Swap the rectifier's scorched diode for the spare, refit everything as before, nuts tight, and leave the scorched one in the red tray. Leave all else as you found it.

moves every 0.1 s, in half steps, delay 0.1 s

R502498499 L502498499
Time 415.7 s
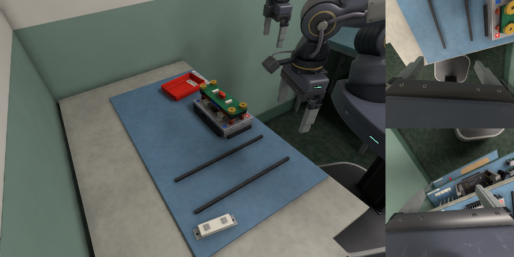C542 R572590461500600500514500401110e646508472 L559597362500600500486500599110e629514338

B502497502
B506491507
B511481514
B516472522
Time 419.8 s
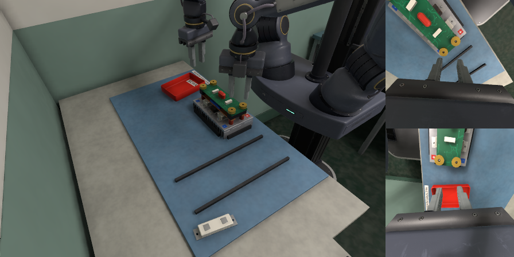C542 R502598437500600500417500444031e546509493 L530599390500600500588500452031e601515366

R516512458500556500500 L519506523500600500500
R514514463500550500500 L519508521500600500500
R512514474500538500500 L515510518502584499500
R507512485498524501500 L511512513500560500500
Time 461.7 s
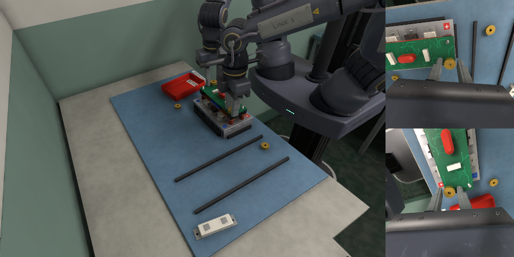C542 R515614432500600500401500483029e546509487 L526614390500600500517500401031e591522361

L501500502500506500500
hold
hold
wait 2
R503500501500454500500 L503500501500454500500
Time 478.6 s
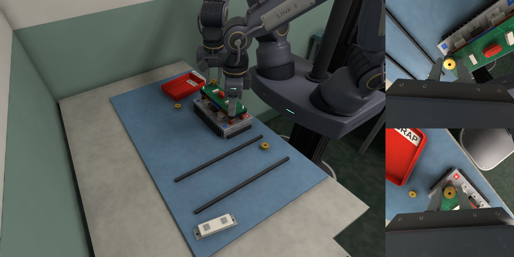C542 R515613432500600500593500462031e538512494 L526613390500600500538500592031e592514379

R502498499498614501500 L503500501500614500500
R503498501500612500500 L503498501500612500500
R503498501500604500469 L503498501500604500469
R502500499500566500500 L502500499500566500500
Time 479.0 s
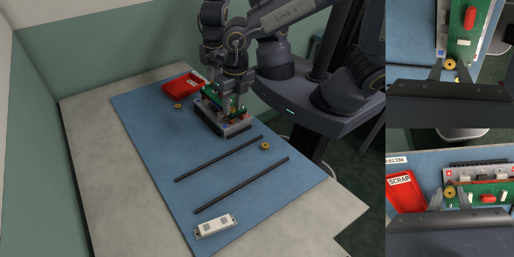C542 R515613432500600500531500405031e541511492 L526613390500600500595500531031e592516373

R503500501500524500500 L502500499500524500500
hold
hold
hold
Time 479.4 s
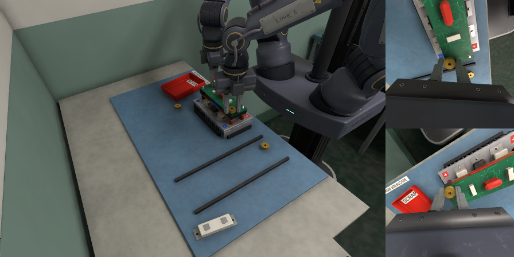C542 R515613432500600500512500401022e541510491 L526613390500600500599500512022e592516372

hold
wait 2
R503498501500452500500 L503498501500452500500
R503498501500404500500e483510511 L503498501500404500500
R503498501500386500500 L503498501500386500500
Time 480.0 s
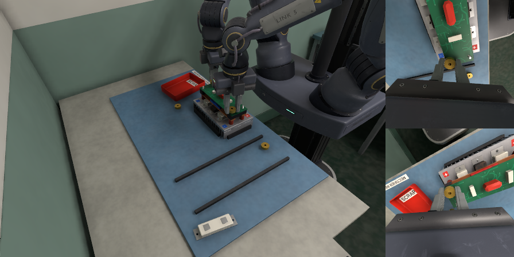C542 R515613432500600500537500407022e540511493 L526613390500600500593500537022e592515375

R503498501500386500500 L501498502500388500500
R503498501500384500500 L501498502500384500500
R503498501500384500500 L501498502500384500500
R502498499500384500500 L501498502500384500500
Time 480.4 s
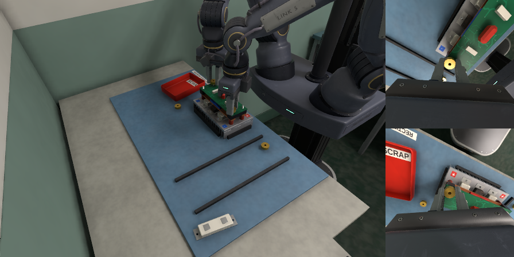C542 R515613432500600500595500467022e537513495 L526613390500600500532500595022e592513381

R502498499500384500500 L500498500500386500500
R503498501500386500500 L500498500500386500500
R503498501500388500500 L500498500500386500500e497494542
R503498501500384500500 L502498499500384500500
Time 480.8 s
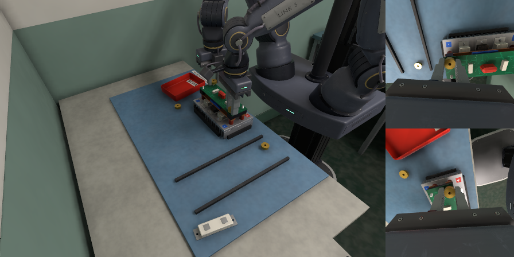C542 R515613432500600500586500552022e534515497 L526613390500600500448500586022e592512389

R503498501500384500500 L502498499500386500500
R503498501500388500500e477516513 L502498499500388500500
R503496501500388500500 L502496499500386500500
R503496501500384500500 L502496499500384500500
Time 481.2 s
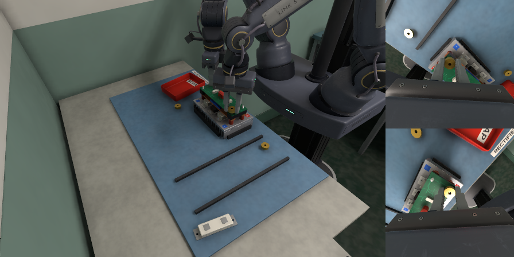C542 R515613432500600500516500599022e530518500 L526613390500600500401500516022e591511398

R503494501500384500500 L502494499500386500500
R503494501502386499500 L504494499500386500500
R502496499500396500500 L504496499500394500500
R502498499500436500500 L502498499500436500500
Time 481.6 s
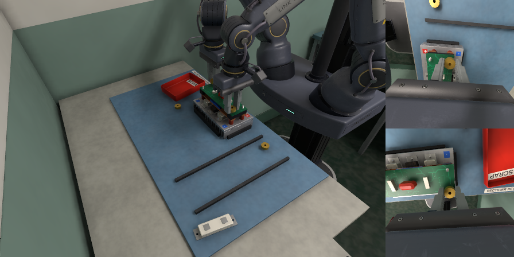C542 R515613432500600500435500576022e526521503 L526612390500600500424500435022e590512407

R503498501500476500500 L502498499500478500500
hold
hold
R502480499 L504480500
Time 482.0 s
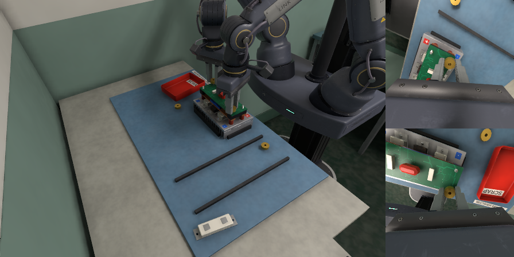C542 R515612432500600500421500561022e525522503 L526612390500600500438500421022e590512408

R499462498500506500500 L502464499500504500500
R486462492501530502500 L495466493500520500500
R471474485500556500500 L490480485500540500500
R458492480500578500500 L483500477500560500500
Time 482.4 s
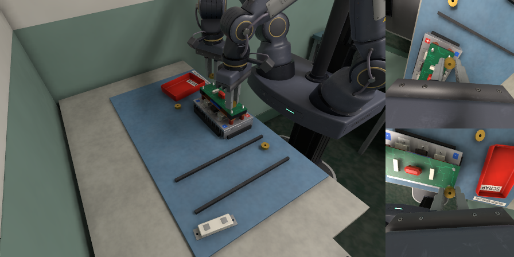C542 R512606431500600500432500573022e528520502 L525606389500600500430500428022e592511405

R450504476500594500500 L479514472500576500500
R448514475501600502500 L476522471500582500500
R448520475501600502500 L476526471501582502500
R448524477499600503500e474520465 L478530470499582503500
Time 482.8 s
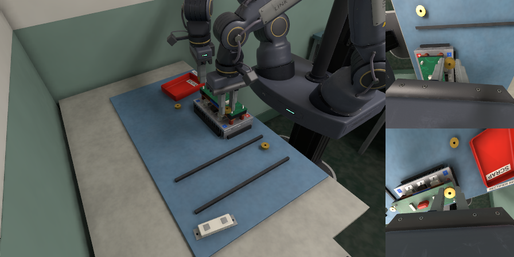C542 R501608426500600500496500600022e523522495 L519610383500600500403500477022e586514396

R448528477499602503500 L478534470498584501500
R448532477500598500500 L476536471500582500500
R448538475500598500500 L476538471500582500500
R448546475501600502500 L476542471500582500500
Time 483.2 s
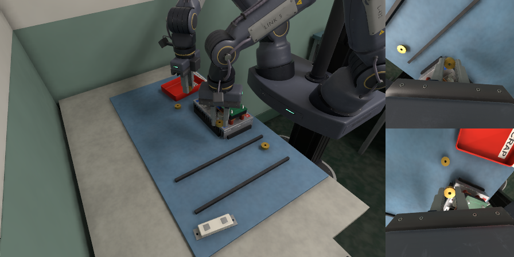C542 R489615421501600500567499574022e517527485 L514618376500600500408500540022e579520387

R451554478499596503500 L479546472500578500500
R461564483499576503500 L482550475501568502500
R474564488500552500500 L485550482501554502500
R487550494500528500500 L493540492498530501500
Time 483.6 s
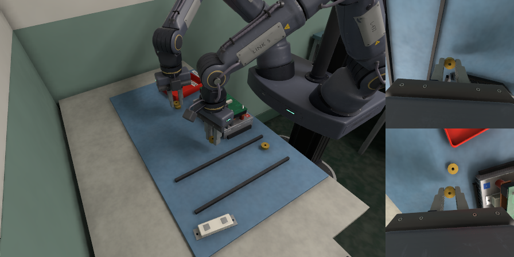C542 R479628416500600500598500520022e512534476 L509629371500600500443500582022e573527379

R497534499 L499530498498510501500
R503518501 L503518501
R503508501500500500510 L504510499500500500510
R503502501500500500509 L502502499500500500509
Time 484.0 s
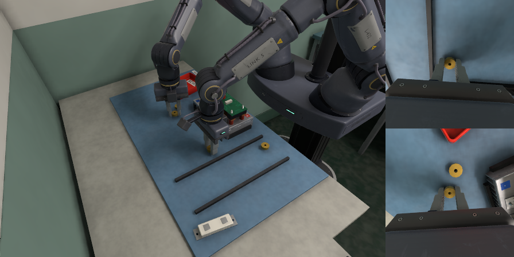C542 R478635416500600500599500512022e511536474 L508635370500600500451500587022e571529379

hold
hold
hold
hold
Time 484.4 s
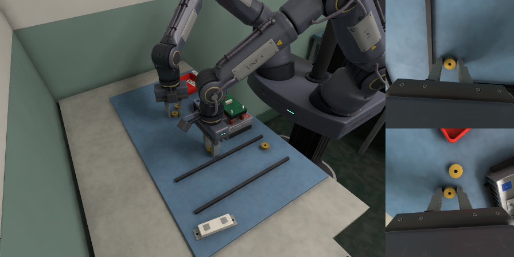C542 R478635416500600500599500512031e511536475 L508635370500600500451500587031e571529379

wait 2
L503482501
L504464505500504500497
L510442526500528500500
L515428552500556500500
